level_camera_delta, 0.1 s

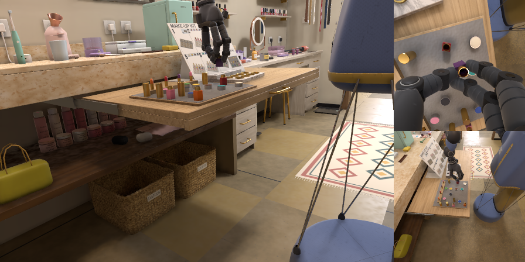R 68 55 1014, 15 98 -9, 51 -15 -84, 0, tips 0 -14 175, 15 19 179, -15 -5 170. Base. Camera 987, -2 31 95, 100 7 0

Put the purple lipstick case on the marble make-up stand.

R515501555501500498500t500519491i500470486m500498499 B500500500
